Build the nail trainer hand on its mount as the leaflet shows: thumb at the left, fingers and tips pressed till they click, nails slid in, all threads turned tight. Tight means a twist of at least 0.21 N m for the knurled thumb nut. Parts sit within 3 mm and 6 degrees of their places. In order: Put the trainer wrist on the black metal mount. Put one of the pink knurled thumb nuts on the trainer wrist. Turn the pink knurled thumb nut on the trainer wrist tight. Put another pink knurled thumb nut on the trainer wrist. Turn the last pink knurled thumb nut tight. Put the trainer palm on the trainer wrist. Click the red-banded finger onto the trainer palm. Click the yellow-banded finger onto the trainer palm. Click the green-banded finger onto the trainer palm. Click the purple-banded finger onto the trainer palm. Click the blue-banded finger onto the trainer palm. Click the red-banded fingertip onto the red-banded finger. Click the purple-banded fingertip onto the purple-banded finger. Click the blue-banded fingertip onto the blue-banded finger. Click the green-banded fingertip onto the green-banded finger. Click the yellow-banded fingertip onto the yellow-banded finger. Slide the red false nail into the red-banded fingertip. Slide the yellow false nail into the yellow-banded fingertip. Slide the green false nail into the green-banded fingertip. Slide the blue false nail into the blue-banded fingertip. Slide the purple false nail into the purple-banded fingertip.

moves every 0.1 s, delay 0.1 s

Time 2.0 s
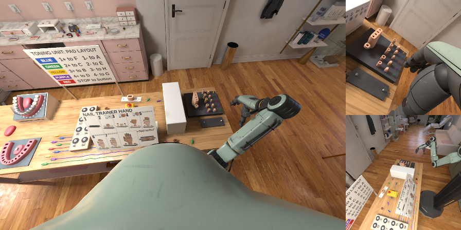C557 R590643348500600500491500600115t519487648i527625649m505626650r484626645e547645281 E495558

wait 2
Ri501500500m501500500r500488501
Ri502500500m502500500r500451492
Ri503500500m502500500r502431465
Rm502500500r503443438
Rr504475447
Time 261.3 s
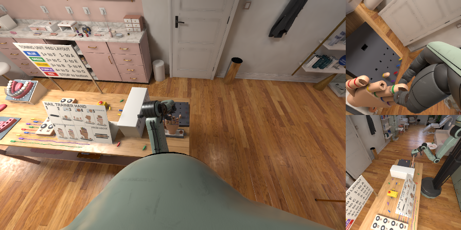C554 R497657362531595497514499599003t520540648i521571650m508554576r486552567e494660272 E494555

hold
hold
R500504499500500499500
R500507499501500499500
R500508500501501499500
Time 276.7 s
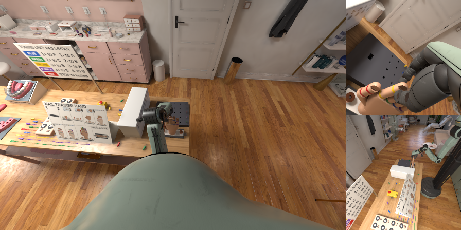C554 R491661362522597505512492599004t520541648i522574650m508554575r486551567e496662264 E494555

Rt500500499i500501500
Rt500498500i500502500
Rt500493500i499505499m500499504r500499504
Rt500492501i498504500m500498508r500498506
Rt500495501i498502500m500499510r500499506
R500498500m500500507r500499507
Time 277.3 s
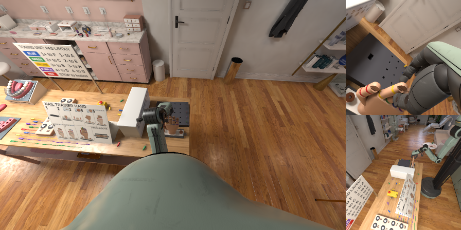C554 R491661362522597506512492599013t519534648i522579650m508553580r486550571e496662264 E494555

R500487500m500500506r500499506
R501476500t500503500i500498500r500499505
R506473502500496499500t500506500i500495500
R511475505500491497500i500495500
R517483510500486496500t500504499i500495499
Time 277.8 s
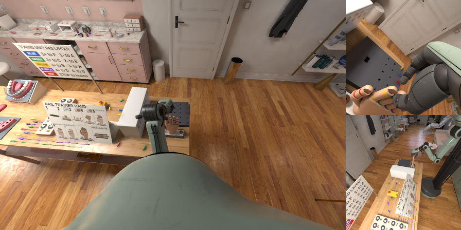C554 R493652362523597506509491599011t519535649i521578650m508552589r486548579e495660270 E494555

R522492515501484496500t501513496i502487496m500500498r500500498
R523501518502483496500t500502499i500497499m499500501r500500501
R521508518502482496500t501506499i501494499m500500498r500500498
R519513518503482497500t501509497i501492497m500500496r500500496
R518515518503483497500i502490497r500500496
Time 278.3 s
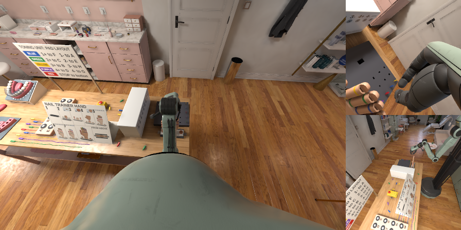C554 R503649371527595516478490597000t520544647i522568648m508552588r486548579e500659275 E494555

R517517518503483497500t499491503i499509503m500500503r500500503
R517518518504482497500i498510503m500500503
R516520518504482497500m500500503
R515520518504483497500m500501502
R514521518504483497500t500499500
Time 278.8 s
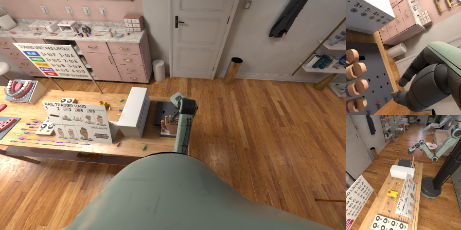C554 R513658382525592530446487583004t519539649i521573650m508552588r486548580e506659274 E494555

R514522517504482498500
R514523517504482498500
R514523517505483498500
R513524516505483498500
R512523516504482498500
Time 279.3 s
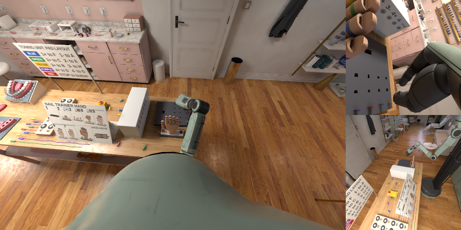C554 R520671392516588544421485559005t520539649i521574650m508553590r486548580e512658278 E494555

R512524515504482498500
R512525515505483499500
R511526514505483500500
R510527512504483499500
R508529510503486499500
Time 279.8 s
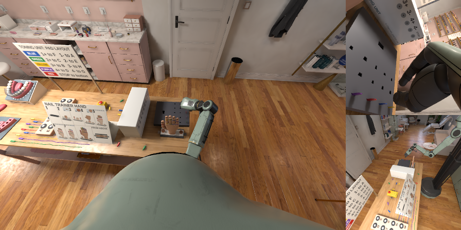C554 R526684401501584555406483528006t519539649i521574650m508553590r486548580e520652288 E494555

R506530507503489500500
R503529504502493500500
R501527501
R500517499
R500505499
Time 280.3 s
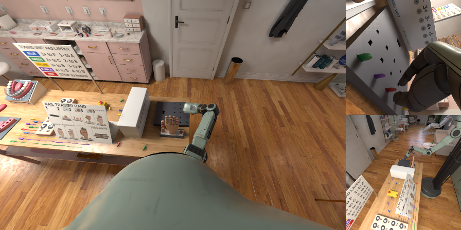C554 R528700405491581558402482510006t519539649i521574650m508553590r486548580e526647297 E494555

R500500500
hold
hold
R500500500500501500500
R500500500500502500500t500502500i500499500
R500500500500502499500t500506500i501496500
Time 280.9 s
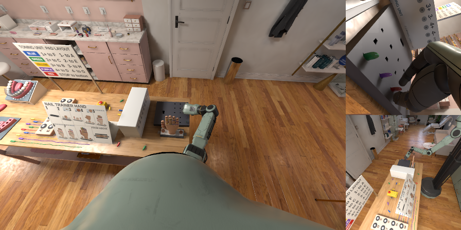C554 R528702405492581558402483511006t519539649i521574650m508553590r486548580e525647296 E494555

hold
Rt500505500i500496500
Rt500505500i500496500
Rt500505500i500496500
R499500500t500505500i501495500
